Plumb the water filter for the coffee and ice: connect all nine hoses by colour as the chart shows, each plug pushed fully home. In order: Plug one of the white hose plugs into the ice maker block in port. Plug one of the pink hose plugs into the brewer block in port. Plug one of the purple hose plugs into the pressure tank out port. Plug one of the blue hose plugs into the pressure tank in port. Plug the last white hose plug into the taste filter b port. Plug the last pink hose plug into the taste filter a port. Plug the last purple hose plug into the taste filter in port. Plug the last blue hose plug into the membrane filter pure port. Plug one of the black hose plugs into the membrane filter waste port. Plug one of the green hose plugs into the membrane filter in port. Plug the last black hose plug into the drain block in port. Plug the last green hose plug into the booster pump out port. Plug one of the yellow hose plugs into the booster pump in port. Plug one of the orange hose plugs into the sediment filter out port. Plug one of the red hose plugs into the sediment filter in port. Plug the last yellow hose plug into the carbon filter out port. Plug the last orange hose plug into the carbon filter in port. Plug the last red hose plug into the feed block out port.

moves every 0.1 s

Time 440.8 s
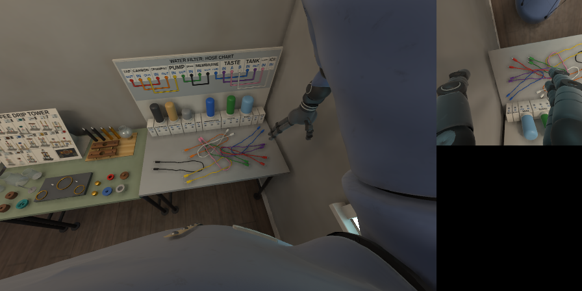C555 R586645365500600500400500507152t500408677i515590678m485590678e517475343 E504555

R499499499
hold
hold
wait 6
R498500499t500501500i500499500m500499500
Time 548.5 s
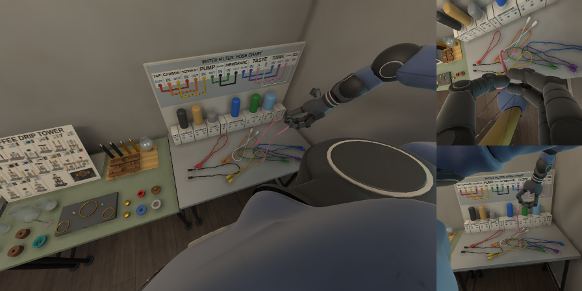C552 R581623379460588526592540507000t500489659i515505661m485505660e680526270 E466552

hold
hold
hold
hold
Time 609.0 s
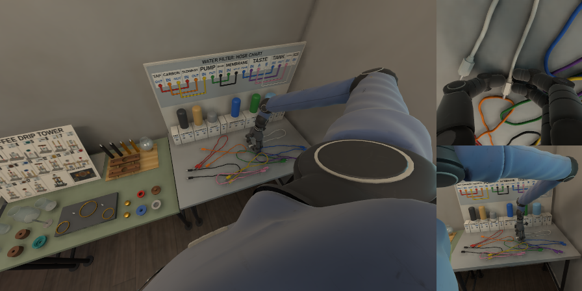C552 R560725423492600497556502417011t500482659i515515660m485515660e633572369 E466552

R500500499i500495500
R500501499i500495500m500502500
Ri500495500
hold
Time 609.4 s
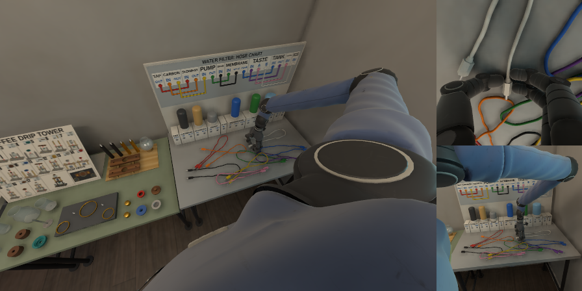C552 R560726423492600497556502417011t500479659i515509659m485516660e633572370 E466552

R499501499i500496501
Ri500496501
Ri500496501
Ri500496501
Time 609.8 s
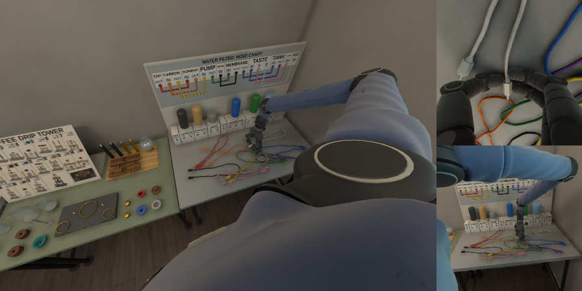C552 R560726423492600497556502417010t500479659i515506659m485516660e633572370 E466552

Rt500505499i500499500m500497499
Rt500511495i500496497m500492496
Rt500516492i500492495m500488494
Rt500515492i500490495m500487494
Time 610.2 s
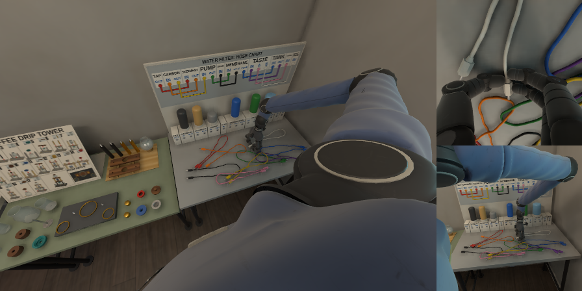C552 R560726423492600497556502417006t500482658i515505658m485516660e633572370 E466552

hold
Rt500514493
hold
Ri500491495m500486493
hold
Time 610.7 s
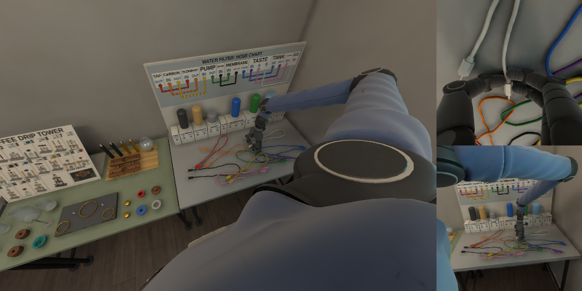C552 R560726423492600497556502417004t500483658i515504658m485516660e633572370 E466552

R500498498
R502486499500502500500
R506471501500506500500t500513493i500491495m500487494
R515458506500514500500t500510495i500494497m500490495
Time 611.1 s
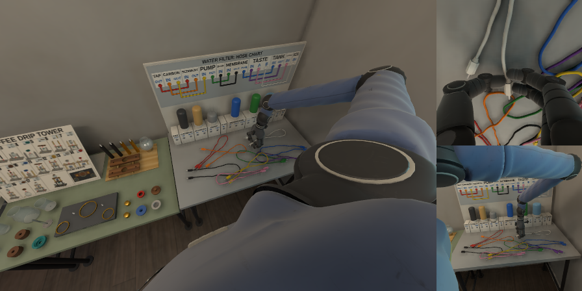C552 R562718424491600498549502413004t500483658i515504659m485516661e636569367 E466552

R524452509500522500500t500508496i500496498m500491496
R530451512500527500500t500509495i500494497m500490495
R532452514499530500500t500511494i500493496m500489495
R535458516499530500500t500512493i500492495m500488494
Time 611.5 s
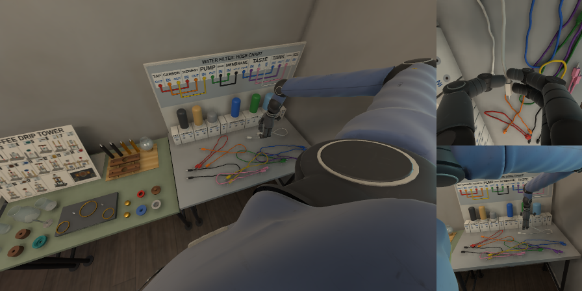C552 R575697431491600501509502400005t500483659i515504659m485516661e646559358 E466552

R539466518499531499500t500514492i500491494m500486493
R545478520499531499500t500515492i500490494m500485493
R551490523499531500500
R553498524500531500500
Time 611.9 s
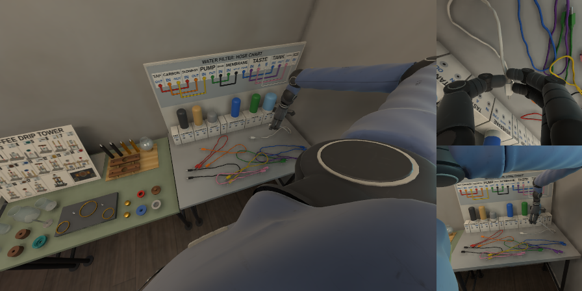C552 R597690441492600503461500408004t500483659i515504659m485516661e652555352 E466552

R554500525500531499500i500490494
R551505523500530499500t500515491
R551510524500530499500
R551514523501530500500
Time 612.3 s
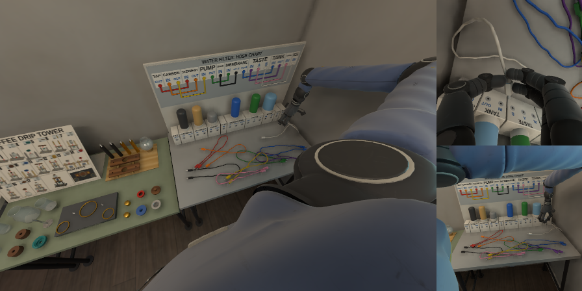C552 R617693451494600505428499431004t500483659i515504659m485516661e651556353 E466552

R551516523501530499500
R546519527501530499500e480516523
R537522531500528499500e470523529
R519523539501520499500
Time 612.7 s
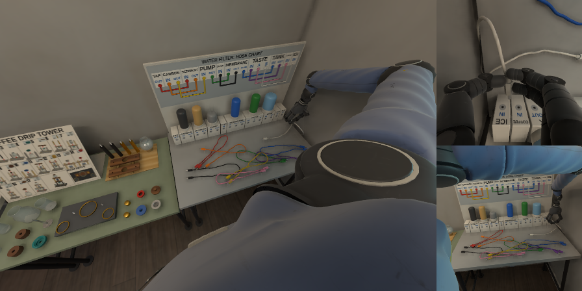C552 R638703466497600506404498474004t500483659i515503659m485516661e644561361 E466552

R499526540501510499500
R490521532501504499500
R491513521
R495504509
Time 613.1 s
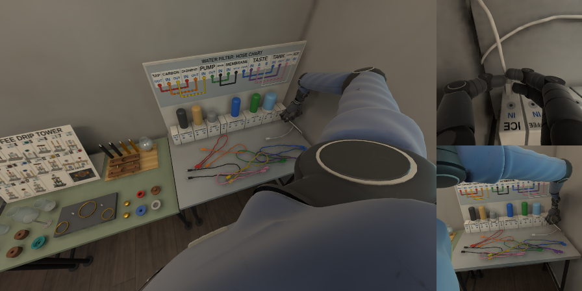C552 R636711478497600506402498480004t500483659i515503659m485516661e628573373 E466552

R497499501t500514492i500491495m500486493
R499498498501500499500t500510495i500494497m500489495
Rt500507496i500496498m500491496
hold
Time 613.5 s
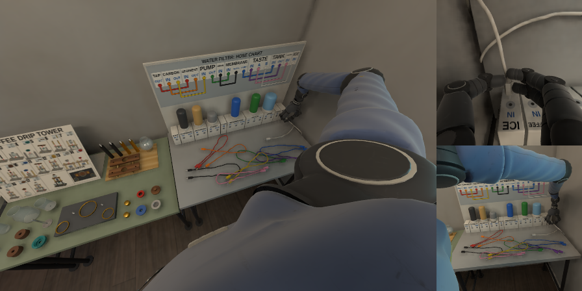C552 R636711479498600507402499479004t500483659i515504660m485516662e627573374 E466552

Rt500508496
hold
hold
R499498500
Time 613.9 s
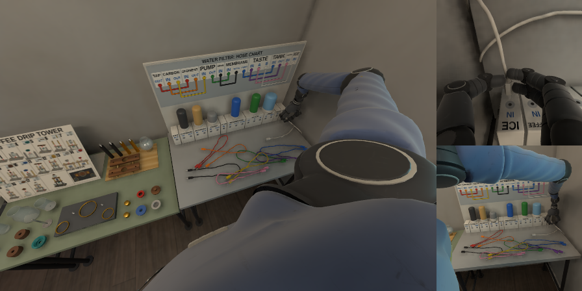C552 R636712479498600507402499479005t500483659i515504660m485516662e627573374 E466552

R498499502
R497499503499500500500
R497499503
R497499504
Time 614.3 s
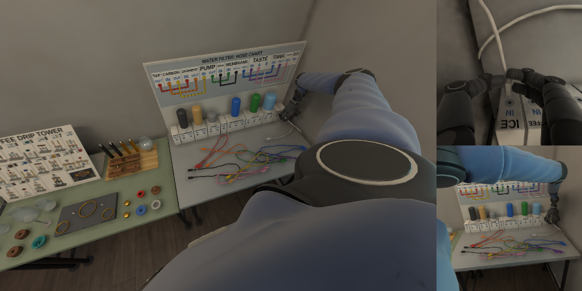C552 R635712481498600506402499479005t500483659i515504660m485516662e623575376 E466552

R498499503
R498499502499501499500
R498499502
R496499502i500494497
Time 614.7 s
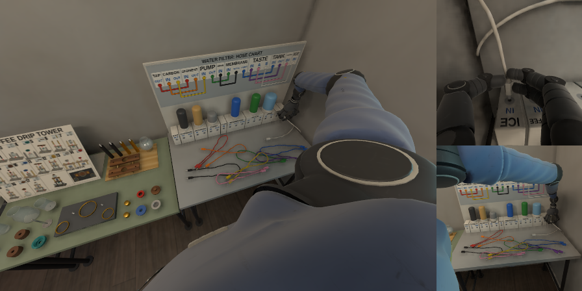C552 R634713484498600505402499480005t500483659i515504660m485516662e618577379 E466552

R497498502i500495497
R497498502
R496498504t500510495i500493496m500489495
R495498506t500512493i500492495m500488494
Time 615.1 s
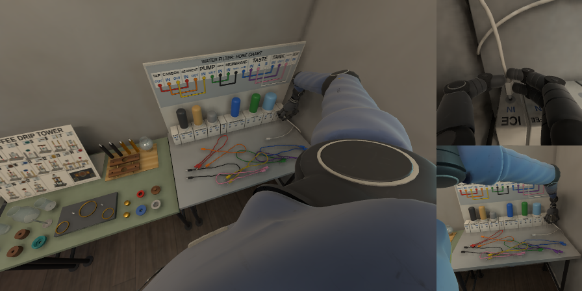C552 R634713485499600505402500480005t500483659i515504660m485516662e615579382 E466552

R494498507
R492499508t500509495i500495497m500490495
R491500509t500507496i500497498m500492496
R489501510t500505497i500499499m500493497
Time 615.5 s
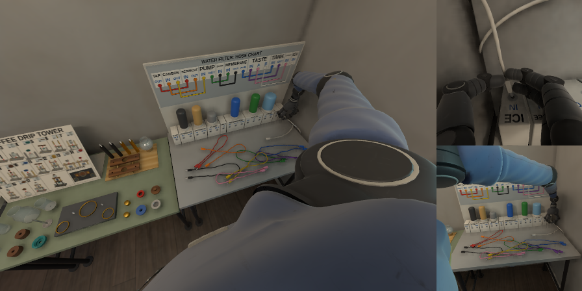C552 R634713488499600505402500481006t500481659i515502659m485517661e611581384 E466552

R498498498 B500500500
hold
R499500497t500508497i500499499m500491497
Ri500496497
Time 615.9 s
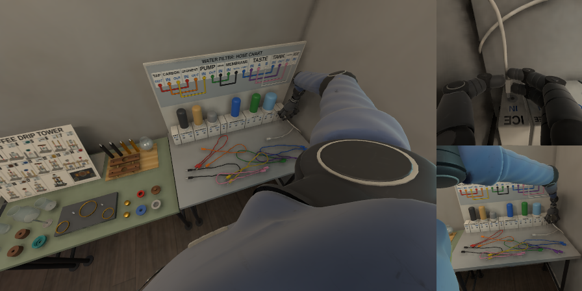C552 R635713486499600505402500480005t500482659i515505661m485514660e613580382 E466552

Rt500508497m500494498
R496497500500500500500t500508496i500494496m500493497
hold
hold
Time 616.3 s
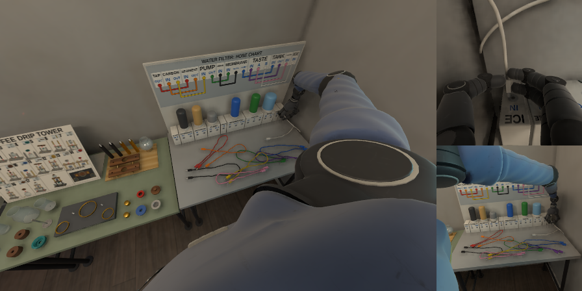C552 R635712486499600505402500480005t500482659i515505661m485514661e613580382 E466552

R498498496t500509495i500493496m500492496
R500498492
R501498491t500510494i500492495m500491495
hold
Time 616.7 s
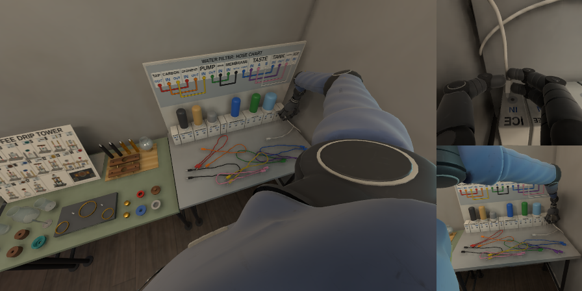C552 R635712484499600505402500480004t500483659i515505661m485513661e616578380 E466552

Rt500511494i500491495
hold
Rt500512493i500490494m500491495
hold
R499498496t500513493m500490495
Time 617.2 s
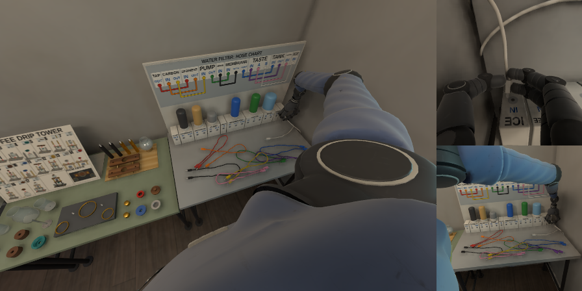C552 R635712484499600505402500480004t500483659i515505661m485513661e616578380 E466552

R499499495i500489493m500489494
R499499495
Rt500513492
hold
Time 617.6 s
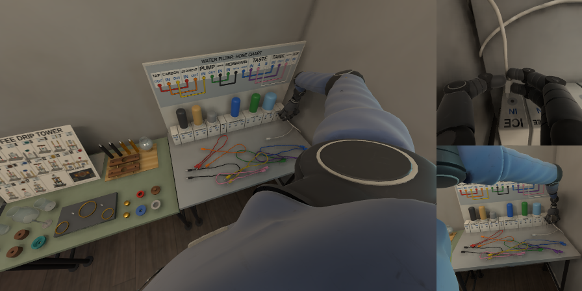C552 R635713484499600505402500480004t500483659i515505661m485513661e617578379 E466552

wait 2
R499497497500499500500
R497496498500496500500
R495495499499494500500
R495495499498494500500
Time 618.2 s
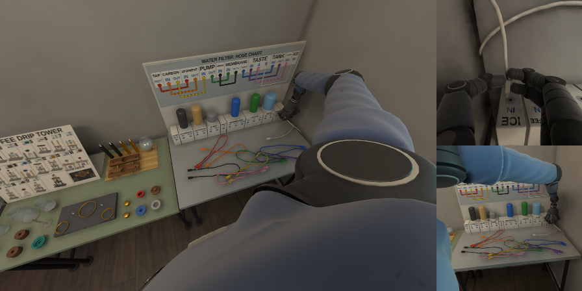C552 R634712484499600504403500475004t500483659i515505661m485513661e616578380 E466552

R495495499499495499500
R497496500
R498498501500499500500
R497498501
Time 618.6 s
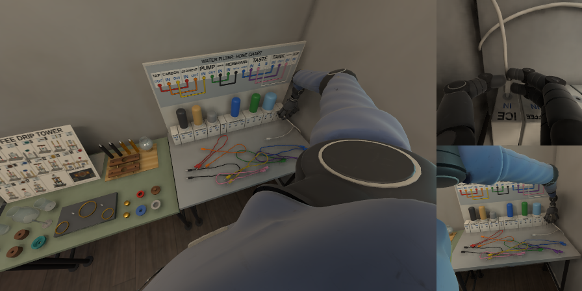C552 R633711486499600503404500470004t500483659i515505661m485513661e612579383 E466552

R497498501
R497497502500501500500t500515491i500488492m500488493
R496498502t500516490i500487492m500487493
R496499502499501499500e459519515
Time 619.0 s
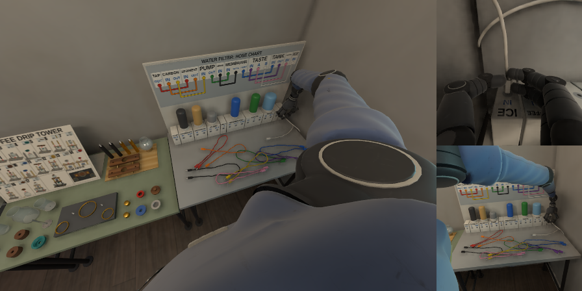C552 R632711488499600502404499471004t500483659i515505661m485513661e606581386 E466552

R496497502e459520514
R495497504500502500500m500486493e460522512
R495499503e463522510
R494497505e465522507
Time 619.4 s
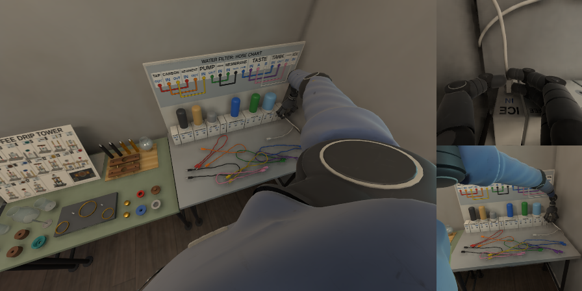C552 R632711490499600501404499472004t500484659i515506661m485515662e596586390 E466552

R493497505
hold
R498499495e507498498
Re507498498
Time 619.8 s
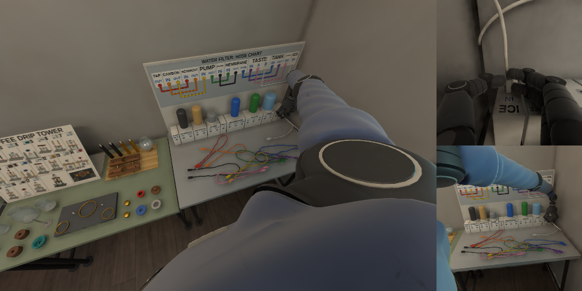C552 R632711491499600502404499472004t500484660i515506661m485514662e594587391 E466552

hold
hold
hold
hold
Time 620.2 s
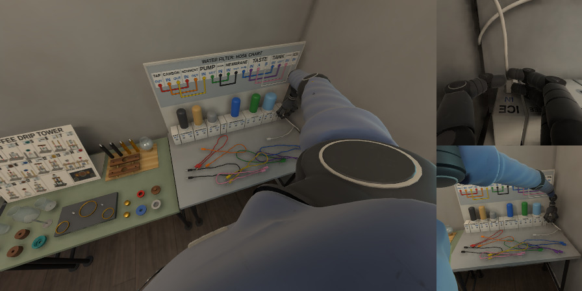C552 R633711490499600502404499472004t500484659i515506661m485514661e596586390 E466552

R495498493t500514491i500489493m500487493e497505499
R496497490500500500500t500505496i500500497m500496496e504504496
R497497489t500495500i500512499m500506498e499507497
Rt500492499i500516499m500510499e492508501
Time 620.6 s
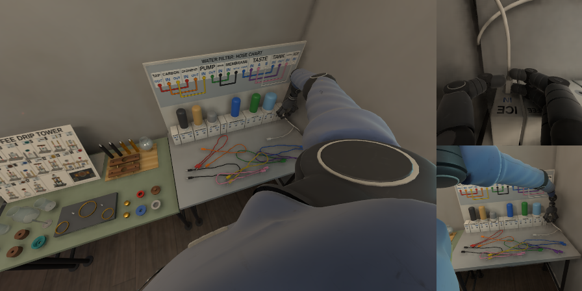C552 R632711489499600502404500471006t500483659i515509660m485514660e600585387 E466552

R497495491t500491500i500516499m500511500e489507502
Rt500493500i500509501m500509501e488507503
R498496491t500498500m500503500e488508502
R498496491m500499500e491507501
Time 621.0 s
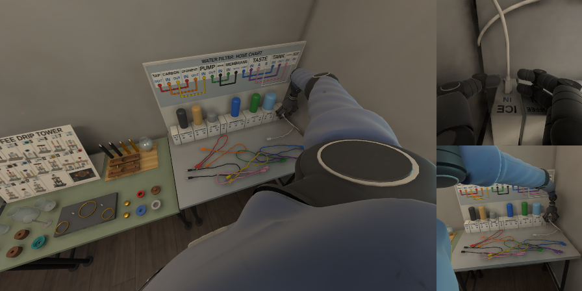C552 R632710488499600502404500472028t500474659i515524660m485525660e602584387 E466552

R500489487t500501500e512498494
R502481484
R505478479500499500500
R504480472500496500500e537489477
